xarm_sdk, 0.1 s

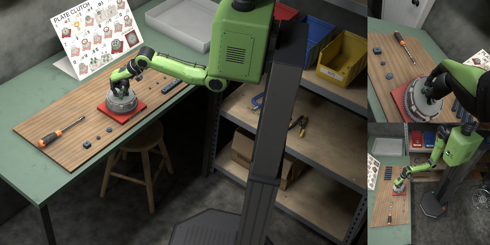R 512 -166 971, 0 -4 -100, 100 2 0, 3, tips 8 34 125, 21 60 126, 7 45 76, -10 41 68. Base. Camera -66 1321 2317, 15 -71 -69, -97 -24 4
arm.set_servo_cartesian([511.6, -166.1, 970.6, 180.0, 2.1, 91.3])
arm.set_gripper_position(26)
arm.move_thumb(7.8, 34.4, 125.1)
arm.move_index(21.0, 60.0, 126.2)
arm.move_middle(6.8, 44.5, 75.9)
arm.move_ring(-10.3, 41.2, 68.2)
base.move(0.0, 0.0, 0.0)

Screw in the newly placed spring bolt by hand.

arm.set_servo_cartesian([511.5, -166.1, 970.7, 180.0, 2.2, 91.2])
arm.set_gripper_position(0)
arm.move_thumb(16.3, 38.9, 124.1)
arm.move_index(17.2, 56.1, 125.1)
arm.move_middle(6.8, 44.4, 75.5)
arm.move_ring(-10.3, 41.2, 67.9)
